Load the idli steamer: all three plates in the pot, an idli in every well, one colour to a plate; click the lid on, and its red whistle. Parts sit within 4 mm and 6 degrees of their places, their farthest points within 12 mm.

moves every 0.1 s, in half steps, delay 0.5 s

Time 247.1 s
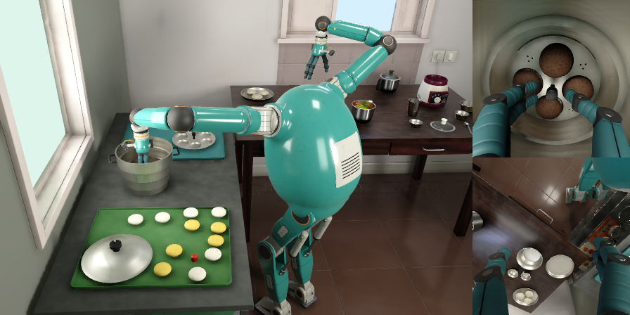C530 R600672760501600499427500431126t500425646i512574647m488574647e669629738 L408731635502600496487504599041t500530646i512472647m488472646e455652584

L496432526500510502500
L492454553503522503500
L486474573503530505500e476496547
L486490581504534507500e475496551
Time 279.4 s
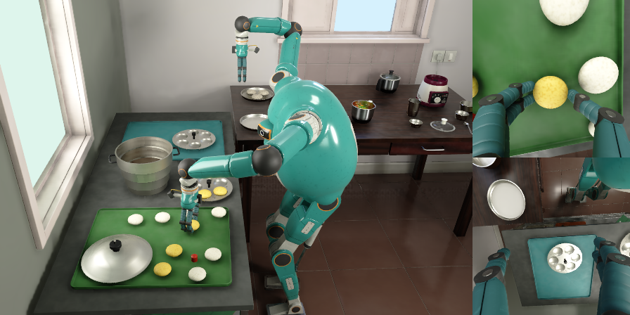C530 R508672753501600500505500400126t500425646i512574647m488574647e570629791 L462745564500600500528500596048t500533646i512467647m488468647e525661533

L508482606500514500500e449498532
L508486606500512500500e444496538
L510490607500514500500e442500544
L510490607501514498500
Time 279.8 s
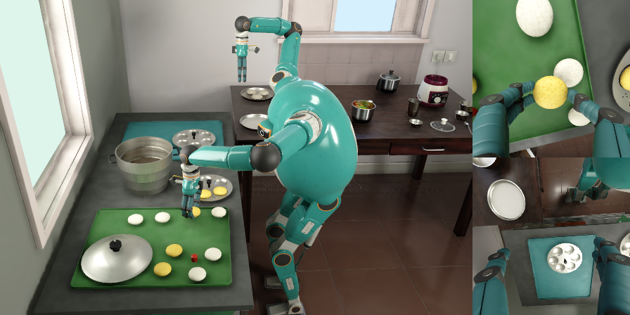C530 R508672753501600500505500400126t500425646i512574647m488574647e570629791 L463737577500600500534500594048t500533645i512468647m488468647e522659535

L509492604501512498500
L509496602501512498500
L508494599502512501500
L509496592502512501500
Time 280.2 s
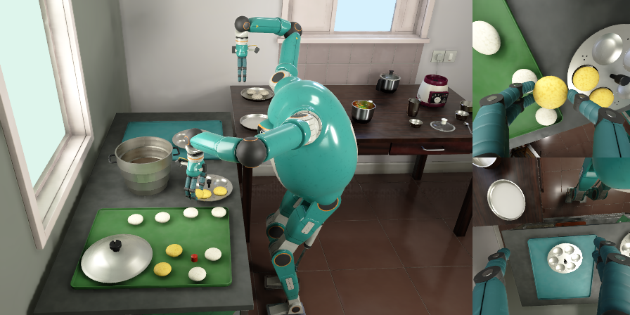C530 R508671753501600500505500400126t500425646i512574647m488574647e570629791 L465733601499600500544501590048t500533645i512468647m488468647e510659543

L509502582500510500500e457502560
L506508572500508500500e462502557
L503514552503506500500
L503516532503504500500
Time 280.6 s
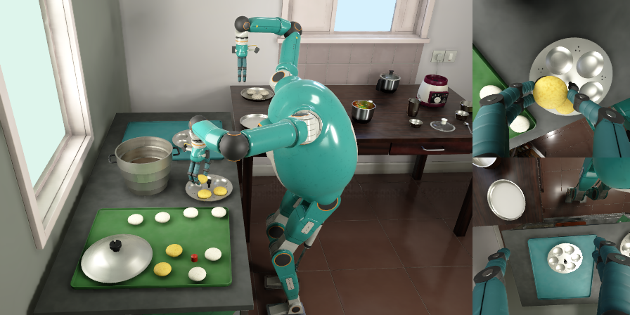C530 R508672753501600500505500400126t500425646i512574647m488574647e570629791 L467732624500600500552500585048t500533645i512468647m488468647e497661556

L502510514500502500500
hold
hold
hold
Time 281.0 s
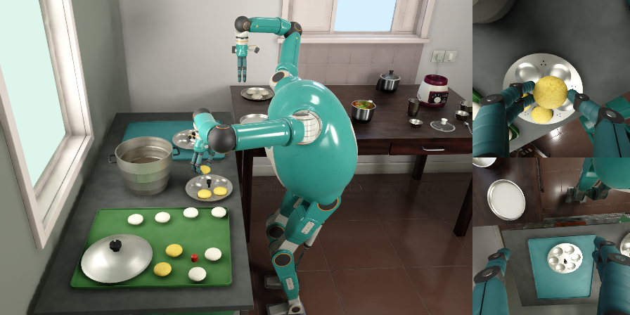C530 R508672753501600500505500400126t500425646i512574647m488574647e570629791 L469733640500600500558500582048t500533645i512468647m488468647e489663568

L500514500
L500528500
L502540501
L502544501
L502540501
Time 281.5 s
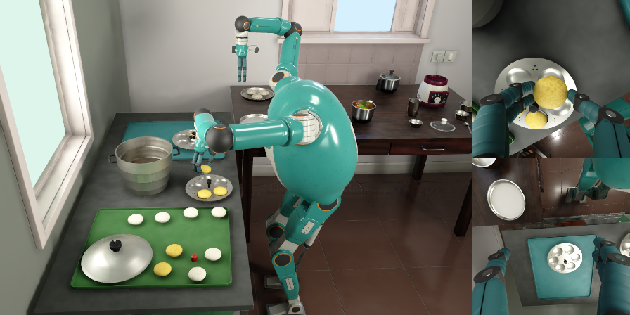C530 R508672753501600500505500400126t500425646i512574647m488574647e570629791 L469735641500600500558500581048t500533645i512468647m488468647e488663570

L500528500
L500514500
hold
hold
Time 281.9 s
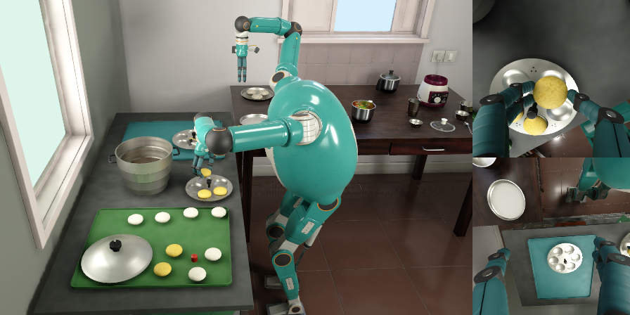C530 R508672753501600500505500400126t500425646i512574647m488574647e570629791 L469742642500600500558500581048t500533645i512468647m488468647e488668571

Lt500497500m500502500
Lt500499500i500501500m500501500
Lt500501500i500499500m500499500
Lt500502500i500497500m500497500
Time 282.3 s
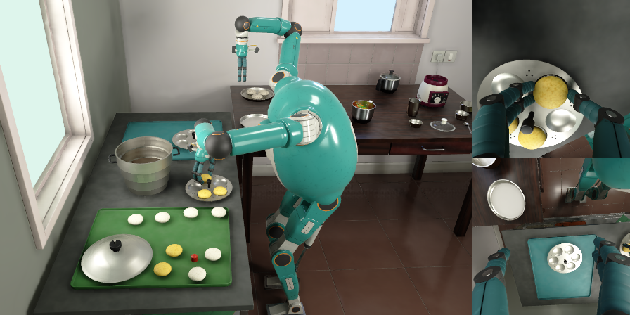C530 R508672753501600500505500400126t500425646i512574647m488574647e570629791 L469746642500600500558500581048t500533645i512468646m488468646e487670571

Lt500503500i500496500m500496500
Lt500503500m500496500
L501504498t500503500i500497500
Li500497501m500497501
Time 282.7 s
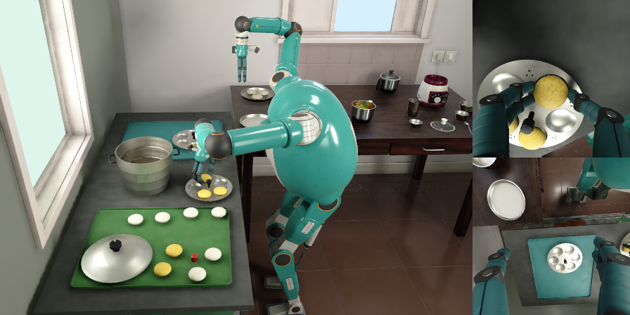C530 R508672753501600500505500400126t500425646i512574647m488574647e570629791 L469746642500600500558500581048t500534646i512468646m488468646e487670571

L501502498
L500488497m500497501
L500470490500498500500
L498450469499494504500m500500499
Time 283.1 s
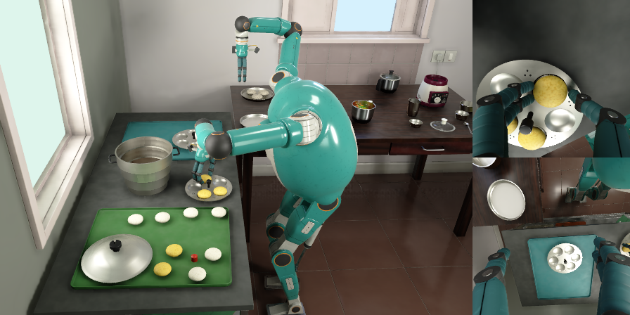C530 R508672753501600500505500400126t500425646i512574647m488574647e570629791 L469746642500600500558500581054t500536646i512465646m488465646e487670571

L500442443500488507500i500501500m500501500
L500456417498482509500e547460430
L499476402497478510500e558466426
L498492396499476512500
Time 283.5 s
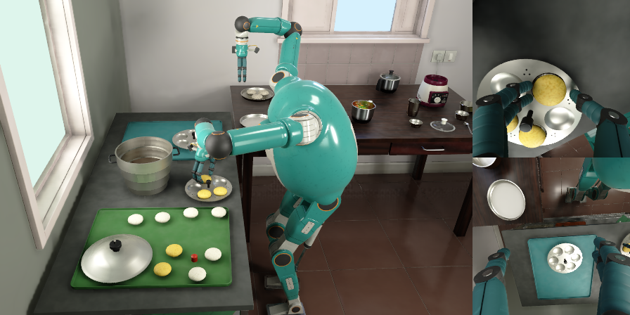C530 R508672753501600500505500400126t500425646i512574647m488574647e570629791 L469743641500600500558500582057t500537646i512463647m488463647e488668570

L498500393499476512500
L498504393496476512500
L494502395496476512500
L491502396498476513500
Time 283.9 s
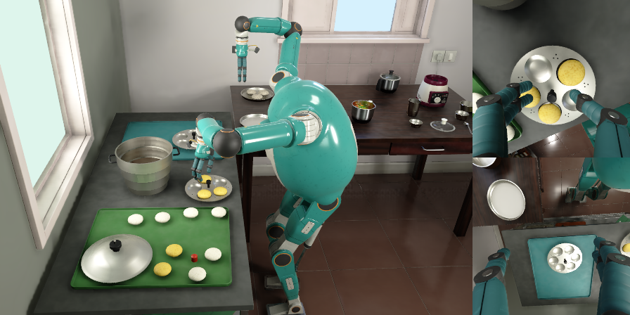C530 R508672753501600500505500400126t500425646i512574647m488574647e570629791 L469734624493600498547505588057t500538646i512463647m488464647e498660556

L488502393498474513500
L486502395496476512500
L484502395496476512500
L481502396498476513500
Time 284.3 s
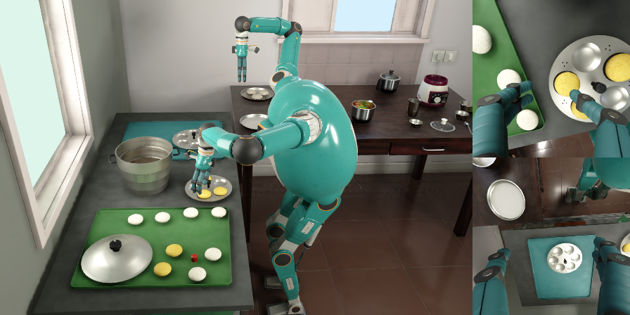C530 R508672753501600500505500400126t500425646i512574647m488574647e570629791 L468734600484599495529510595057t500538646i512463647m488464647e514658540

L480504397498476513500
L477504398498476513500
L474502398498476513500e529490494
L471502398498474513500
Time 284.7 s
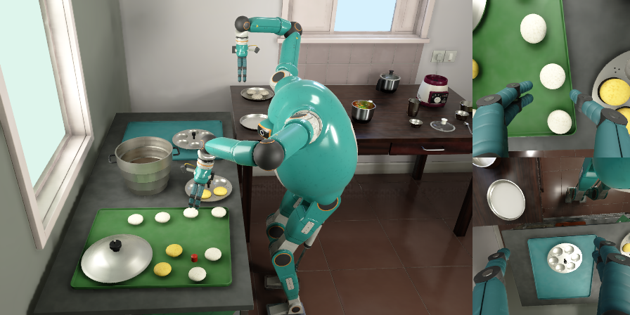C530 R508672753501600500505500400126t500425646i512574647m488574647e570629791 L464734576476596490509513599057t500538646i512463647m488464647e530657532

L469502402498476513500
L467502400498476513500
L464504401498476513500
L462504404496476512500
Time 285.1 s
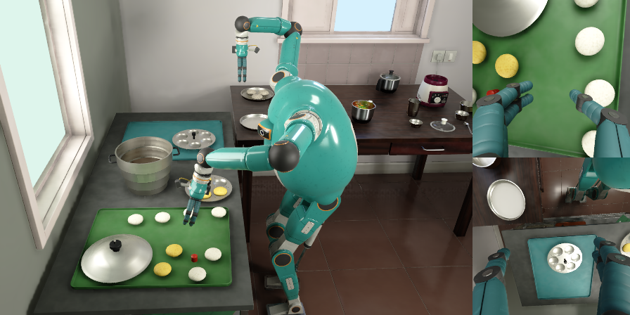C530 R508672753501600500505500400126t500425646i512574647m488574647e570629791 L459735553469594483489514598057t500538646i512463647m488464647e539655529

L462506407496476512500
L466508415498478513500
L472514424497482510500
L478516446497488508500
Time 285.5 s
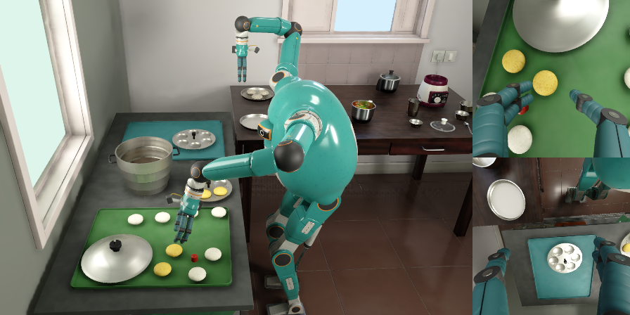C530 R508672753501600500505500400126t500425646i512574647m488574647e570629791 L451735531464590476470513594057t500538646i512463647m488464647e540656529

L486518469498492506500
L494510485
L500504497
hold
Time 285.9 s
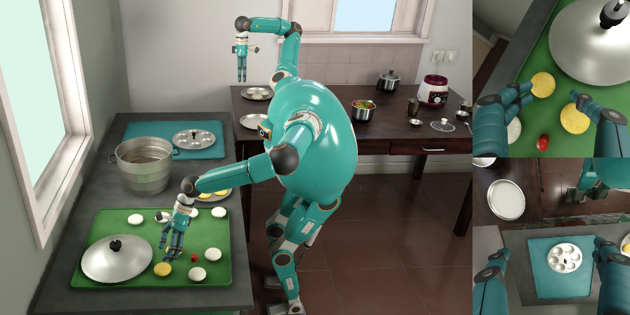C530 R508672753501600500505500400126t500425646i512574647m488574647e570629791 L443737511461586468453511588057t500538646i512463647m488464647e536659529

hold
L503512502t500504500i500496500m500496500e496496502
L506524505
L505528504
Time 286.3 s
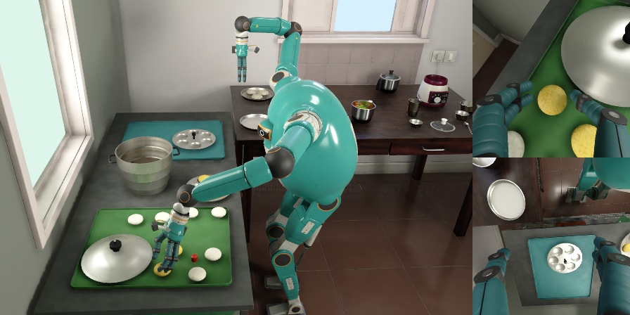C530 R508672753501600500505500400126t500425646i512574647m488574647e570629791 L441740507460585466450511586057t500538646i512463647m488464647e534661530

L503528500
L500516500
hold
hold
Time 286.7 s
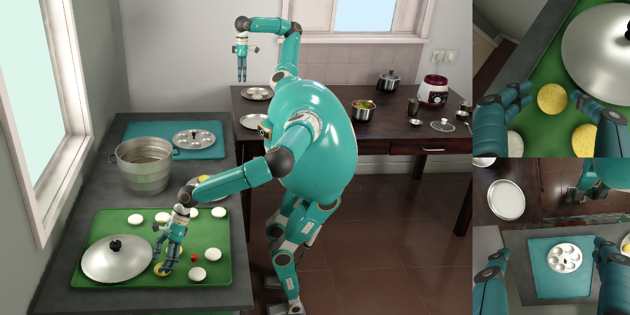C530 R508671753501600500505500400126t500425646i512574647m488574647e570629791 L442742507460585466450511586061t500540646i512461647m488462647e534661530

hold
Lt500492500i500508500m500508500
Lt500498500i500501500m500501500
Lt500496499i500503499m500503499
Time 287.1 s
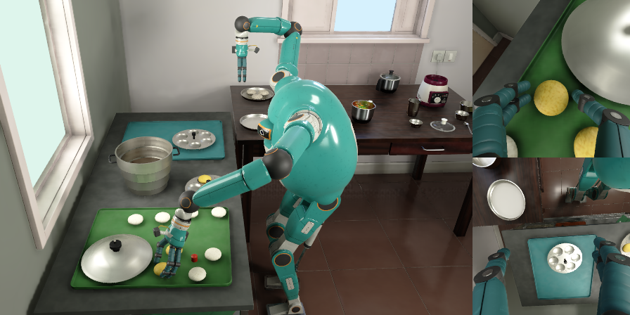C530 R508672753501600500505500400126t500425646i512574647m488574647e570629791 L442746508460585466450511586064t500541646i512460647m488460647e533663530

Lt500495500i500505500m500505500
Lt500495500
Lt500495500i500505500m500505500
Lt500496500i500505500m500505500
Li500502499m500503499
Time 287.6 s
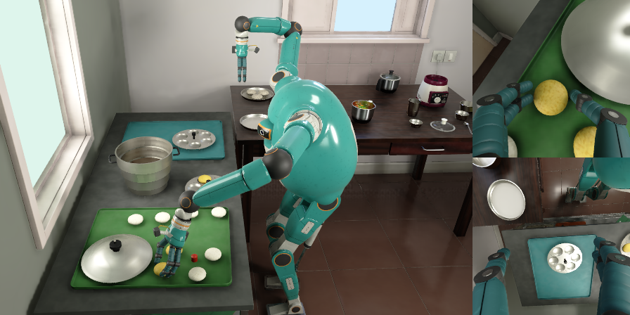C530 R508672753501600500505500400126t500425646i512574647m488574647e570629791 L442746508460585466450511586057t500538645i512463647m488463647e533663530

L502492501
L501478506t500496499i500502499m500504499
L502466524500504500500i500501500
L506462549500508500500
L509466572500510500500m500505499
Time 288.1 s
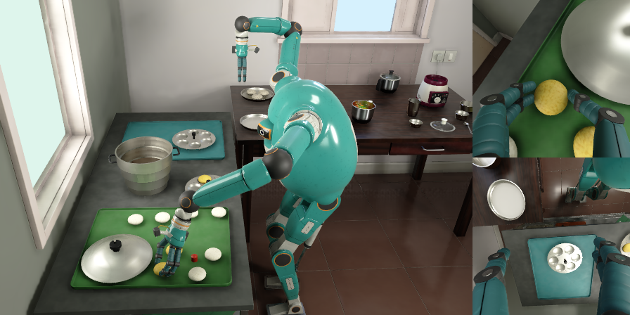C530 R508672753501600500505500400126t500425646i512574647m488574647e570629791 L442746508460585466450511586047t500533646i512470647m488467647e533663530

L511476586500512500500
L514486595500514500500
L512492597501514498500
L513496600501514498500
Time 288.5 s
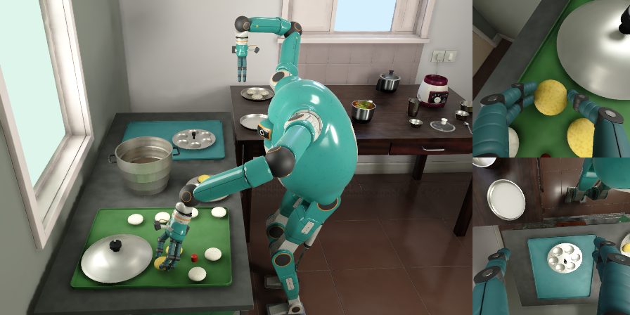C530 R508672753501600500505500400126t500425646i512574647m488574647e570629791 L443739513459585467453511588046t500532645i512471646m488467647e536659529

L513498600500514500500
L512498597500514500500e481498506
L511498596500514500500e474498508
L511500598501516498500
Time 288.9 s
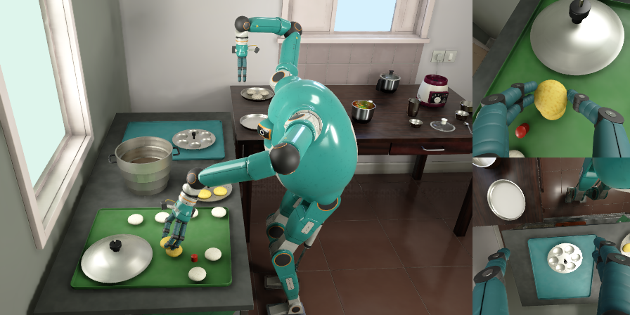C530 R508672753501600500505500400126t500425646i512574647m488574647e570629791 L446736534456585471462511592046t500532645i512471646m488467647e538657529

L514502598501516498500
L512496597502514501500
L514500598502514501500
L511500598500514500500
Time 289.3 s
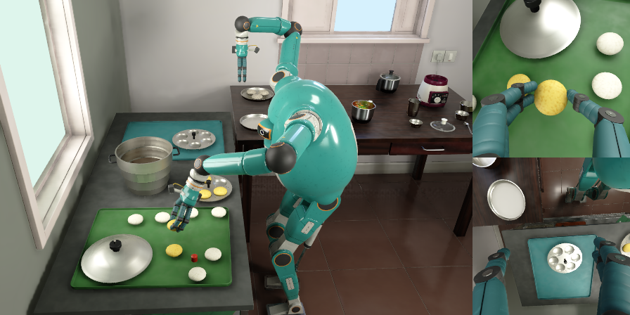C530 R508672753501600500505500400126t500425646i512574647m488574647e570629791 L449735556453585476472511595046t500532645i512471646m488467646e534657531

L513500600501514498500e443508530
L511498598501514498500
L512498597500514500500
L512498597500514500500
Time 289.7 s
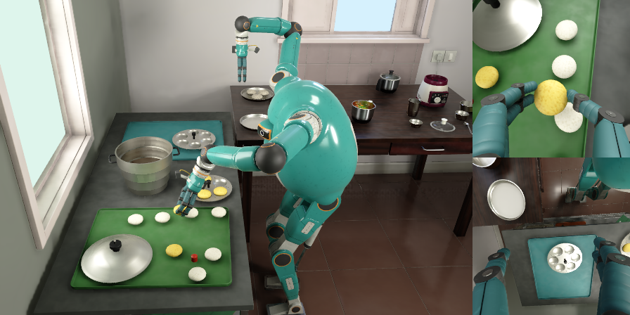C530 R508672753501600500505500400126t500425646i512574647m488574647e570629791 L452735578450585482483511598046t500532645i512471646m488467646e526660533

L514500598500514500500
L513500592500514500500
L510500583503514500500e453510552
L507500568503510500500
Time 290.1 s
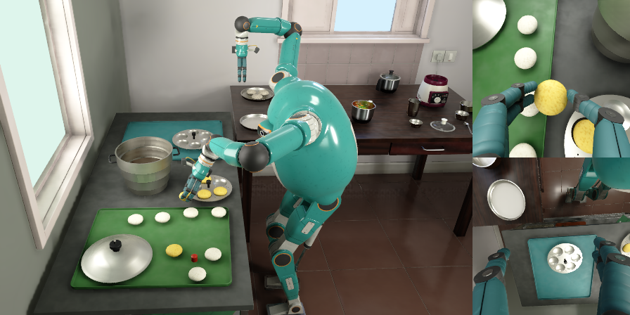C530 R508672753501600500505500400126t500425646i512574647m488574647e570630790 L455735600449585487494511599046t500532645i512471646m488467646e512663541

L505500546500506500500
L505502526500504500500
L502498511
hold
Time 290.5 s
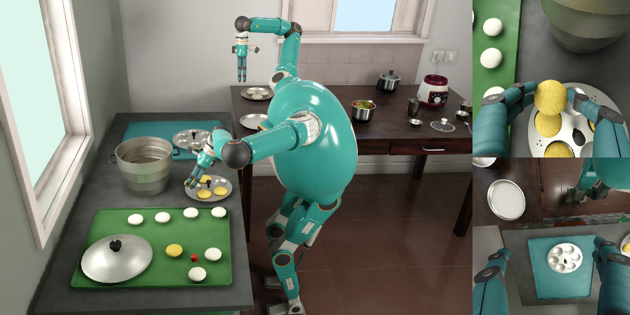C530 R508672753501600500505500400126t500425646i512574647m488574647e570629791 L458735620448585493504511599046t500532645i512471646m488467646e500667552

hold
L501512498
L501526498
L501536498
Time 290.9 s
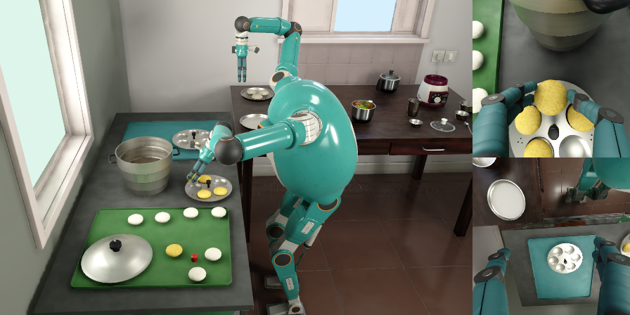C530 R508672753501600500505500400126t500425646i512574647m488574647e570629791 L458735627448585495508511599046t500532645i512471646m488467646e496668558

L501542498
L501538498
L500526497
L500512500
L500504500
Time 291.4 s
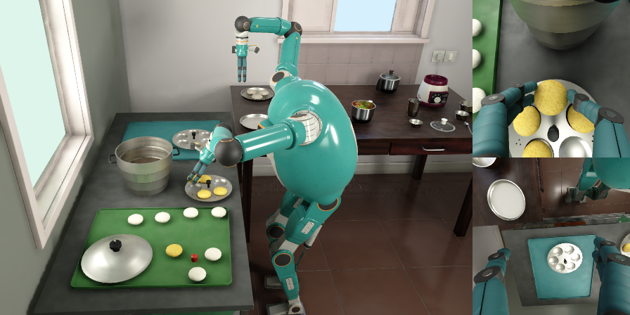C530 R508672753501600500505500400126t500425646i512574647m488574647e570629791 L459738627448585495508511599046t500532645i512471646m488467646e495671558

hold
hold
Lt500499500m500502500
Lt500501500m500501500
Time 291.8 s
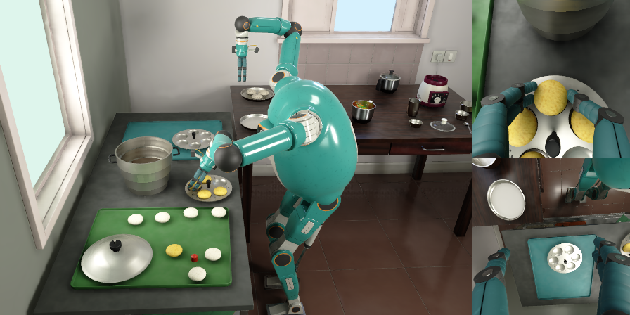C530 R508672753501600500505500400126t500425646i512574647m488574647e570629791 L459745627448585495508511599045t500532645i512471646m488467646e495675558

Lt500502500i500498500m500499500
Lt500503500i500497500m500497500
Lt500504500i500495500m500496500
hold
Lt500504500m500499500
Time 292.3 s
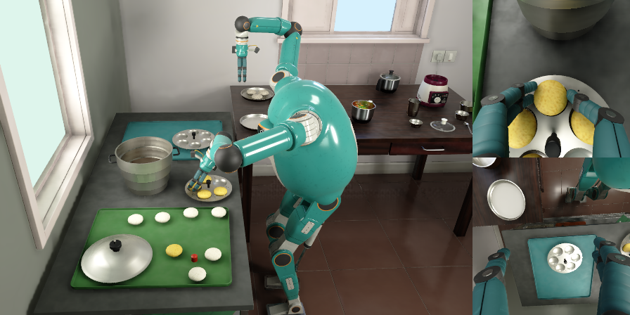C530 R508672753501600500505500400126t500425646i512574647m488574647e570629791 L459745627448585495508510599046t500532645i512471646m488466647e496675558

hold
L500494497498500499500t500503501m500501500
L499482492498498499500
L498470473501494496500i500498500
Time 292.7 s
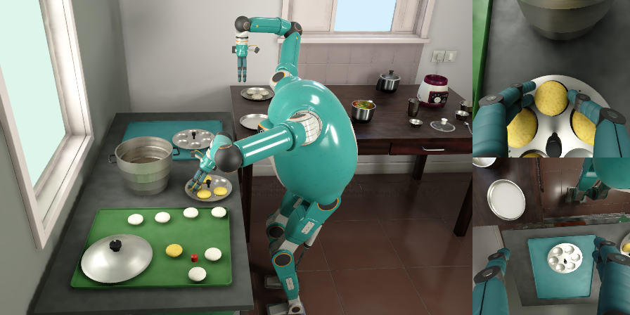C530 R508672753501600500505500400126t500425646i512574647m488574647e570629791 L459745627448585495508510599052t500534645i512467646m488463647e496675558

L495466446503490492500e534458458
L492472424506486489500t500499500e550456447
L490480410506482485500
L490488403506482485500
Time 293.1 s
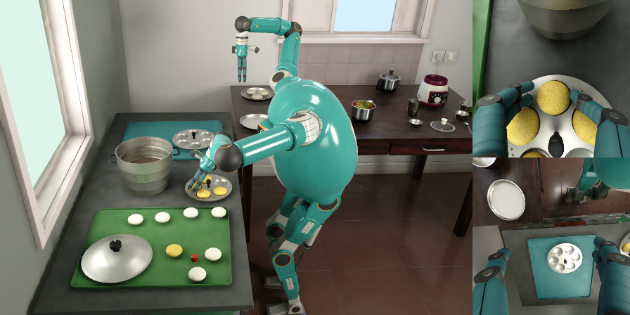C530 R508672753501600500505500400126t500425646i512574647m488574647e570629791 L458744626448585495507511599056t500538645i512466646m488463647e496674557

L490494400506480485500
L490496400506480485500
L490498400506482485500
L490498400506480485500
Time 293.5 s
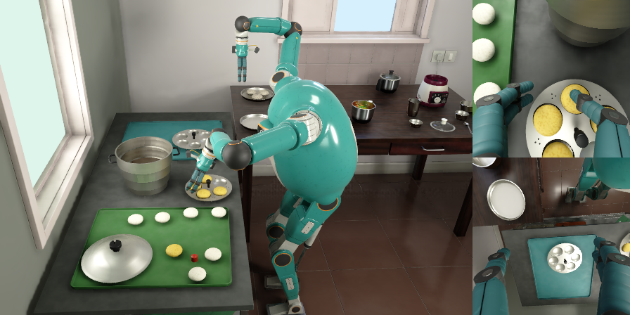C530 R508671753501600500505500400126t500425646i512574647m488574647e570629791 L457737611456590493497507600056t500538646i512465646m488464647e506665546

L490500400506480485500e540482480
L490500400506480485500
L490498403506480485500
L492500401506482485500
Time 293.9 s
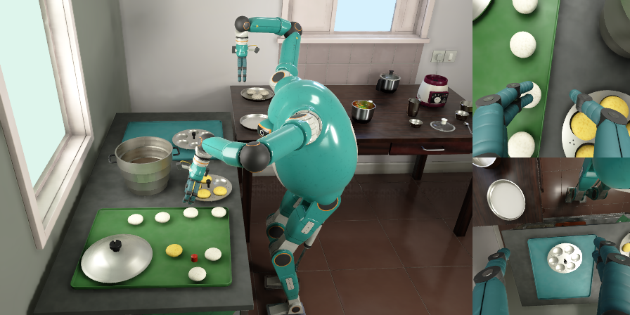C530 R508672753501600500505500400126t500425646i512574647m488574647e570629791 L455737588468594492484502599056t500537646i512464646m488464647e519661537

L492502401506482485500
L490502403505480486500
L490502410505482486500
L492506414505484486500
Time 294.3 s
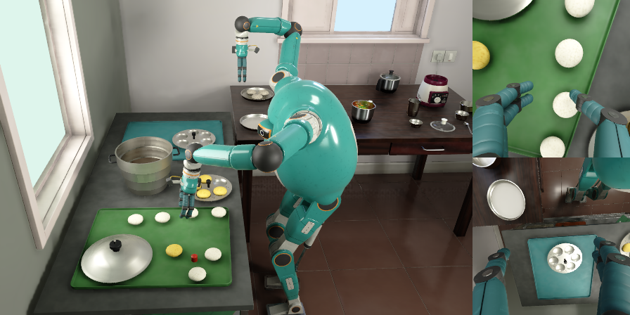C530 R508672753501600500505500400126t500425646i512574647m488574647e570629791 L453736566480598494468500595056t500537646i512464646m488464647e527659533

L492508421506484489500
L492512437504488491500
L495516456502492494500
L498514479500496497500
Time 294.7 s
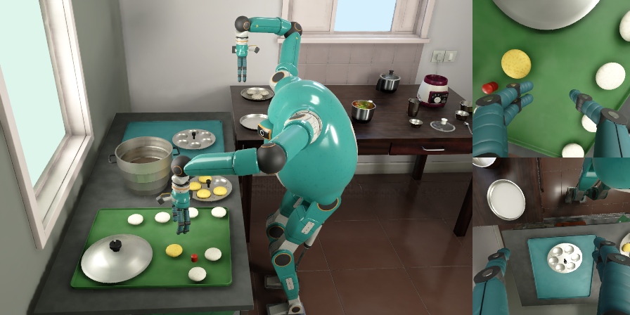C530 R508672753501600500505500400126t500425646i512574647m488574647e570629791 L451737545492600497455499589056t500537646i512464646m488464647e527660533

L502506491498498499500
hold
L500500500
hold
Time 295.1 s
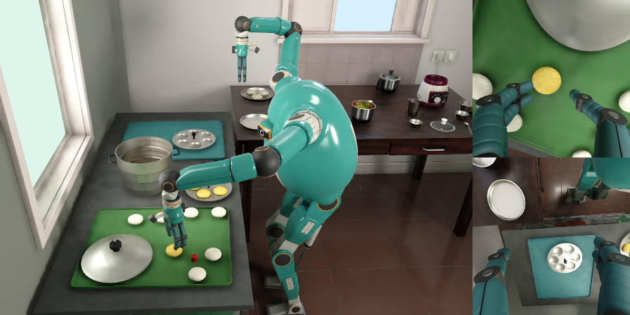C530 R508672753501600500505500400126t500425646i512574647m488574647e570629791 L450739531499600501447499585056t500537646i512464646m488464647e523664534

L499506502t500504500i500495501m500496500
L498518499e495500504
L498528499
L498528499i500498500
L500522497
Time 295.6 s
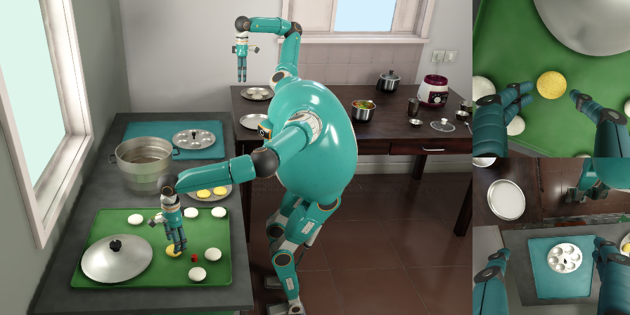C530 R508672753501600500505500400126t500425646i512574647m488574647e570629791 L450740529500600500447500584056t500537646i512464646m488464647e523664534

hold
hold
hold
hold
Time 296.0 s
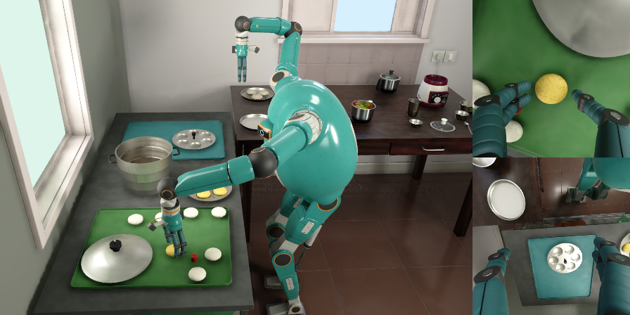C530 R508672753501600500505500400126t500425646i512574647m488574647e570629791 L449745529500600500447500585064t500541646i512460647m488460647e521666535

Lt500496500i500504500m500504500
Lt500489500i500512500m500511500
Lt500496500i500503500m500503500
Lt500498500i500502500m500502500
Lt500499500i500501500m500501500
Lt500495499i500505499m500504499
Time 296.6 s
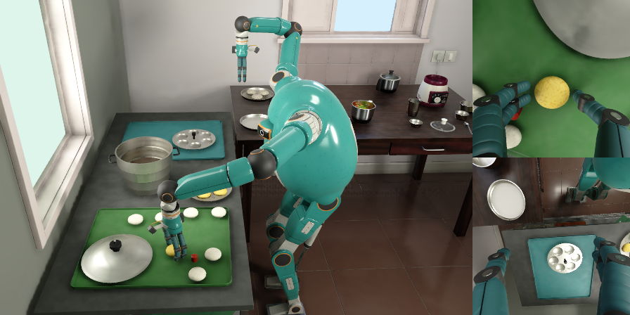C530 R508672753501600500505500400126t500425646i512574647m488574647e570629791 L449746529500600500447500584063t500541646i512460647m488460647e521666535

Lt500497500i500504500m500503500
Lt500499500i500501500m500501500
Lt500497500i500502500m500502500
hold
L500498503t500496499m500503499
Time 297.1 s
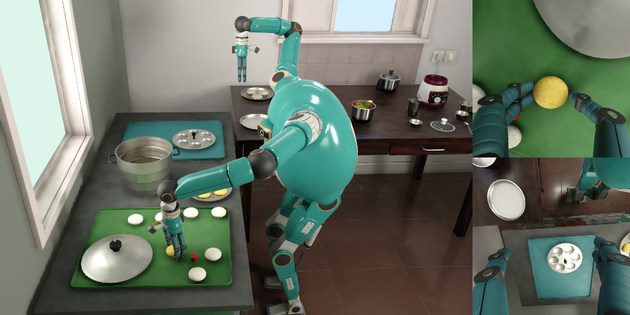C530 R508672753501600500505500400126t500425646i512574647m488574647e570629791 L449746529500600500447500585052t500535646i512466647m488466647e521666535

L502484507i500503499m500504499
L505470514
L511460538500496500500
L519458564m500503500
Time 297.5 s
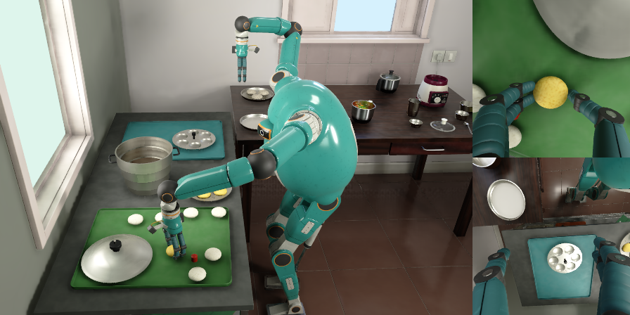C530 R508672753501600500505500400126t500425646i512574647m488574647e570629791 L449746529500600500447500584048t500533646i512468647m488467647e521666535

L528466583500494500500
L532478594500494500500
L533484600500494500500
L531490598501492498500
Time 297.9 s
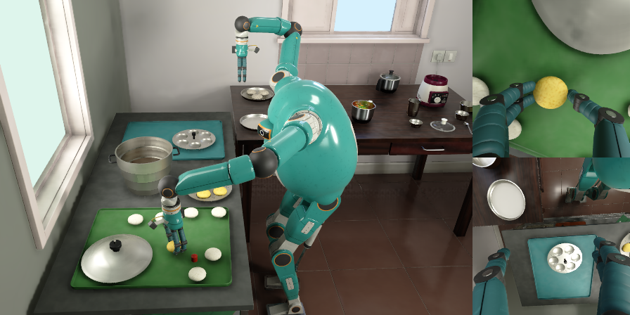C530 R508672753501600500505500400126t500425646i512574647m488574647e570629791 L451741534500600500446500584047t500533645i512469646m488468646e523663534

L532492601501492498500
L533494600501494498500e487490508
L534494601500494500500e478490513
L533494600500494500500
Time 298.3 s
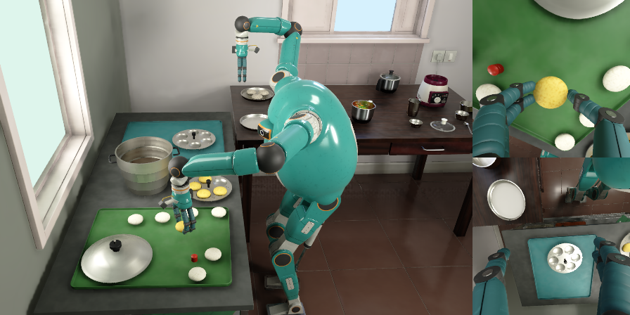C530 R508672753501600500505500400126t500425646i512574647m488574647e570629791 L458735554499600499442500582047t500533645i512469646m488468647e528659533

L533494600501492498500
L532494601501492498500
L532494601502494501500
L531494598502494501500
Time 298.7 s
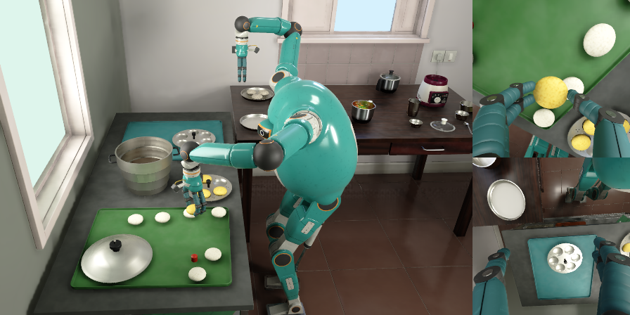C530 R508672753501600500505500400126t500425646i512574647m488574647e570629791 L465733576500600499438500578047t500533645i512469646m488468647e525657534

L532494597501492498500e444500545
L531496596501492498500e440498553
L529498592500494500500
L528502586501494498500
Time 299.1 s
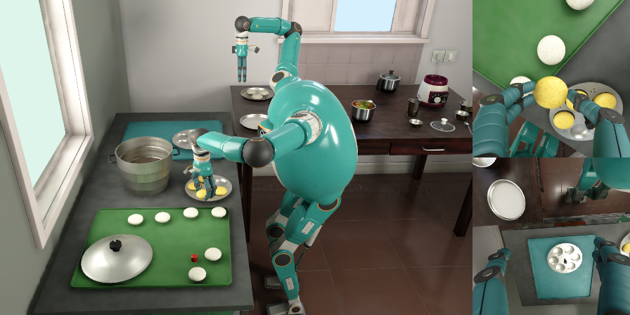C530 R508672753501600500505500400126t500425646i512574647m488574647e570629791 L472732598499600500434500575047t500533645i512469646m488468647e516658539

L522502577
L522510567500496500500
L518516549500496500500
L510518530
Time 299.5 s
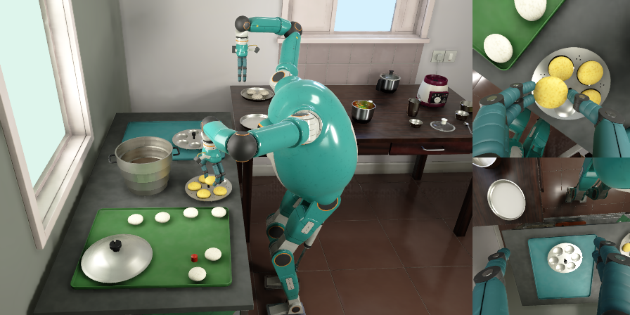C530 R508672753501600500505500400126t500425646i512574647m488574647e570629791 L480732620500600499430500572047t500533645i512469646m488468647e503658550

L503512512
hold
hold
L502512501
